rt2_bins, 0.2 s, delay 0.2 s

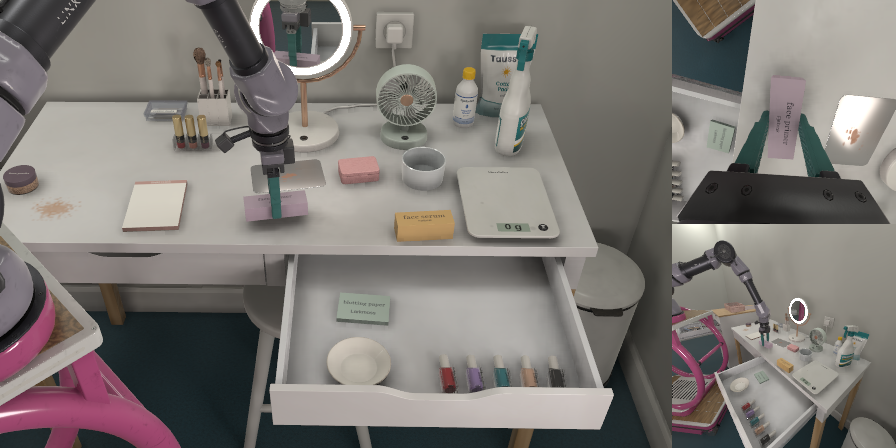R 788 66 788, 0 0 -100, 56 83 0, 39. Camera 153 -772 1606, 53 56 -64, 72 -69 -1

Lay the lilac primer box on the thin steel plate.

0 128 128 131 128 128 128 143
